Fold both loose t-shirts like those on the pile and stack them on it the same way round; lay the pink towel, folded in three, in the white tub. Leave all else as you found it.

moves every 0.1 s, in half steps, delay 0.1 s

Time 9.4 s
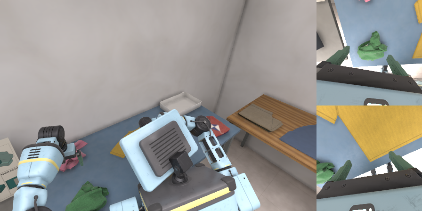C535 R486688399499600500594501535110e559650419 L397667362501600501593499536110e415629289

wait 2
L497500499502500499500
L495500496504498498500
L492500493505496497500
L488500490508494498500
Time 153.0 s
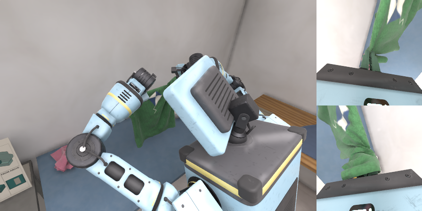C535 R519606458453576544460437567002e606605456 L469606420470576558553564444004e447596328

hold
hold
hold
hold
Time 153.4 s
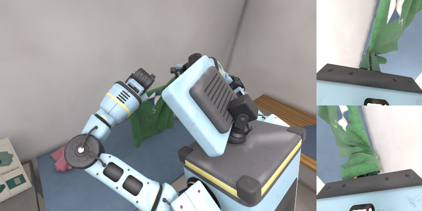C535 R518606458453576544460437566002e606605456 L468606419470576558553564444004e447596328

hold
hold
hold
hold
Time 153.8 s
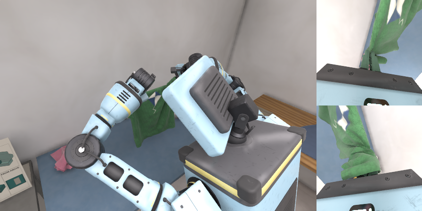C535 R518606458453576544460437566002e606605456 L468606419470576558553564444004e447596328

hold
hold
hold
hold
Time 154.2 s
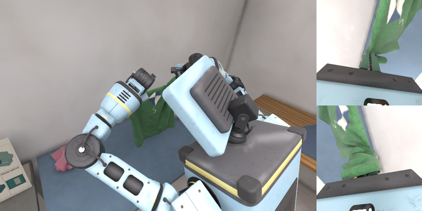C535 R518606458453576544460437566002e606605456 L468606419470576558553564444004e447596328

hold
hold
hold
hold
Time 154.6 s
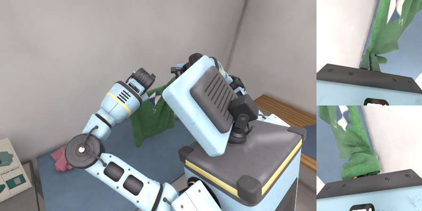C535 R518606458453576544460437566002e606605456 L468606419470576558553564444004e447596328

hold
hold
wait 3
R499506498503488494500 L500506500499500498500
R497510499509476486500 L503512501496500497500
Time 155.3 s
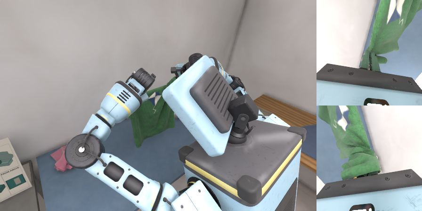C535 R518606458453576544460437566002e606605456 L468606419470576558553564444004e447596328

R497514499510472484500 L503516501496500497500
R497514499509472482500 L503516501496500497500
R499514498509472482500 L501516502496500497500
R498512496508472485500 L501516502496500497500
